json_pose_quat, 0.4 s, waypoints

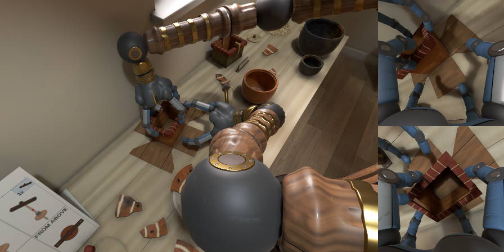R 767 -72 106, -25 4 -97, 95 -17 -25, 110, tips 0 -65 178, 78 0 178, -1 65 179, -79 0 179. L 655 -95 80, 79 -14 -60, -17 -98 0, 146, tips 0 83 179, 82 0 179, 0 -82 179, -83 0 179. Base. Camera 546 334 720, 17 -53 -83, -96 -29 -2
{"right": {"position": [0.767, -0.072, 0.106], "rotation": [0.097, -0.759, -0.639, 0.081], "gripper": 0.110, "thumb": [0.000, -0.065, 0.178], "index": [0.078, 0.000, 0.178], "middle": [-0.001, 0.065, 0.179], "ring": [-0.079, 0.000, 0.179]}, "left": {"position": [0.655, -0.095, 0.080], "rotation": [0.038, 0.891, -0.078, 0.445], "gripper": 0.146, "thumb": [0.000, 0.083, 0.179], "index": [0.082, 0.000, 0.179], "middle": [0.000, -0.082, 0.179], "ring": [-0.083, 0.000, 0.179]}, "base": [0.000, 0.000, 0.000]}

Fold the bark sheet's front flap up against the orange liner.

{"right": {"position": [0.765, -0.072, 0.100], "rotation": [0.100, -0.758, -0.639, 0.086], "gripper": 0.095, "thumb": [0.000, -0.039, 0.172], "index": [0.032, 0.005, 0.170], "middle": [-0.001, 0.021, 0.165], "ring": [-0.033, 0.005, 0.171]}, "left": {"position": [0.659, -0.094, 0.085], "rotation": [0.038, 0.887, -0.078, 0.453], "ring": [-0.084, 0.000, 0.179]}}
